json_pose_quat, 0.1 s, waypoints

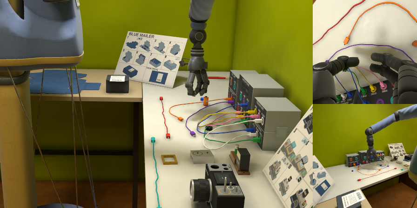R 669 -156 101, -1 -14 -99, 71 69 -11, 26, tips 0 -25 158, 15 23 160, -15 23 160. Base. Camera 89 -1874 640, 21 93 -31, 98 -22 3
{"arm": {"position": [0.669, -0.156, 0.101], "rotation": [0.021, 0.387, 0.919, -0.069], "gripper": 0.026, "thumb": [0.000, -0.025, 0.158], "index": [0.015, 0.023, 0.160], "middle": [-0.015, 0.023, 0.160]}, "base": [0.000, 0.000, 0.000]}

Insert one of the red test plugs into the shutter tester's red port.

{"arm": {"position": [0.587, -0.257, 0.104], "rotation": [0.023, 0.551, 0.832, -0.056], "gripper": 0.025, "thumb": [0.000, -0.024, 0.158]}, "base": [0.000, 0.000, -0.001]}
